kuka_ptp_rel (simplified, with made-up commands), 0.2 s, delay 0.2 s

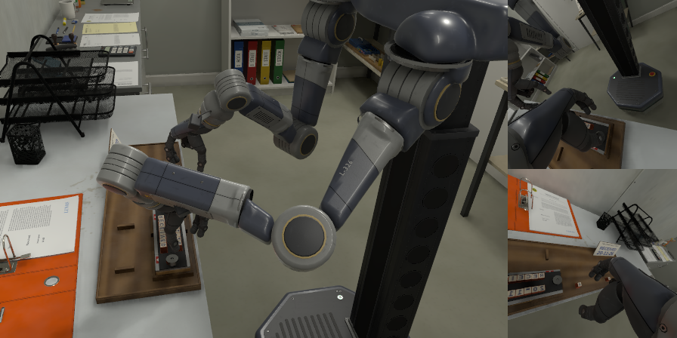R joints -25 17 -7 110 -35 -109 54, 435 -116 891, 0 0 -100, 77 -63 0, 59, tips 15 10 124, 24 84 126, 6 84 125, -10 40 66, -21 40 59. L joints 26 56 -62 65 83 -108 -104, 457 121 865, 1 0 -100, 76 65 1, 46, tips 16 -17 124, 23 -79 126, 5 -78 126, -10 -41 60, -22 -40 54. Torso joints 576. Base. Camera 481 807 1461, -19 -82 -54, -98 20 4

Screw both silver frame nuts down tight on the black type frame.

R: PTP_REL {A1 0.03, A2 -0.03, A3 0.02, A4 0.12, A5 -0.01, A6 -0.05, A7 -0.10}
R: GRIP(59.4)
L: PTP_REL {A1 3.35, A2 2.58, A3 -3.71, A4 3.72, A5 4.16, A6 1.21, A7 1.79}
L: GRIP(59.7)
L: SET_ring({ring_x 0.1, ring_y -0.2, ring_z 1.7})
L: SET_little({little_x 0.5, little_y -0.2, little_z 1.5})
